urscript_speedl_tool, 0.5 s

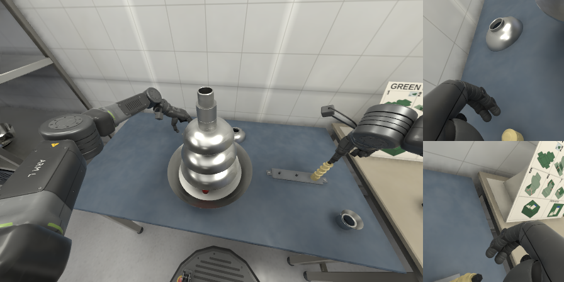R 418 394 288, 0 100 0, 82 0 58, 42, tips 15 18 124, 24 75 125, 7 76 125, -10 41 66, -21 40 59. L -161 500 551, 0 100 0, -94 0 -34, 47, tips 15 -16 124, 24 -78 126, 6 -78 125, -10 -41 66, -22 -39 60. Base. Head 10 39. Camera 560, -2 73 68, 100 3 0

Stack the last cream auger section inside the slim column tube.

speedl(in_tool([0.004, -0.001, 0.080, -0.01, 0.01, 0.00]), a=5) # right
rq_move(189) # right
set_thumb([0.002, 0.019, -0.003]) # right
set_index([-0.002, -0.010, -0.002]) # right
set_middle([0.000, -0.010, -0.002]) # right
set_ring([0.000, 0.001, -0.003]) # right
set_little([0.000, 0.000, 0.000]) # right
speedl(in_tool([0.000, 0.000, 0.000, 0.00, 0.00, 0.00]), a=5) # left
rq_move(131) # left
set_thumb([0.000, 0.000, 0.000]) # left
set_index([0.000, 0.000, 0.000]) # left
set_middle([0.000, 0.000, 0.000]) # left
set_ring([0.000, 0.000, 0.000]) # left
set_little([0.000, 0.000, 0.000]) # left
set_base([0.000, 0.000, 0.000])
set_head([0.00, 0.00])
